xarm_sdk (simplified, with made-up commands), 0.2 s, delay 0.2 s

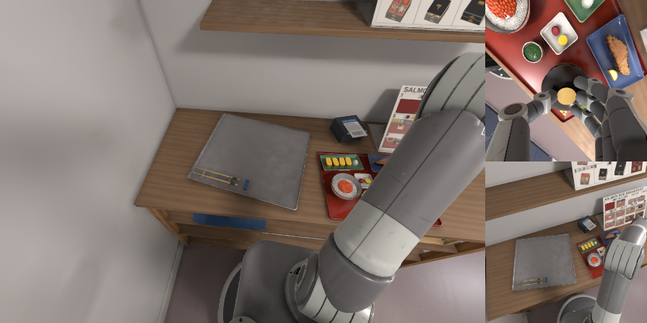R 481 -373 127, 0 0 -100, 84 -54 0, 31, tips 0 -28 175, 30 22 177, 0 27 178, -30 21 177. Base. Camera 11 170 766, 56 11 -82, 19 -98 0
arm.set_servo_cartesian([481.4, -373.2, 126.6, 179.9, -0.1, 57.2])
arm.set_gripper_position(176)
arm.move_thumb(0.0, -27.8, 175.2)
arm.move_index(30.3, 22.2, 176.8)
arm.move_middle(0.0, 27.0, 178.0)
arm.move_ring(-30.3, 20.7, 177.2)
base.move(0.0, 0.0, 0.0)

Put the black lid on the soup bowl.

arm.set_servo_cartesian([481.6, -372.7, 121.4, 179.8, 0.0, 57.1])
arm.set_gripper_position(92)
arm.move_thumb(0.0, -23.2, 173.7)
arm.move_index(30.3, 22.1, 176.8)
arm.move_middle(0.0, 19.0, 176.0)
arm.move_ring(-30.3, 20.6, 177.3)
